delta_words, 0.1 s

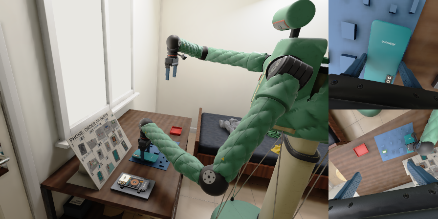R 57 217 1156, 0 100 0, -41 0 -91, 110. L -78 684 960, 0 100 0, -32 0 -95, 76. Camera 720, 2 36 93, 100 -6 0

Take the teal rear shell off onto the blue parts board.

R near 1 tipaway 0 L down 4 near 1 tipaway 0 close 17
